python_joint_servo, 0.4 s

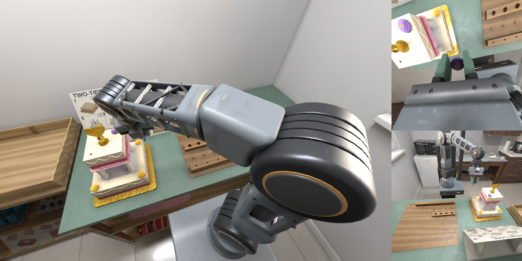R joints -39 -7 112 -16 62 50, 382 204 311, 34 -4 -94, -9 -100 1, 27. Torso joints 457. Base. Camera 14 141 682, 63 -21 -75, -32 -95 0
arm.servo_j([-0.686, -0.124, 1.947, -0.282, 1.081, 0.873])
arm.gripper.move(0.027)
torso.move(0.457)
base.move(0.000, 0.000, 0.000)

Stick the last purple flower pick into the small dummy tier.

arm.servo_j([-0.787, -0.005, 1.772, -0.290, 1.150, 0.945])
arm.gripper.move(0.021)
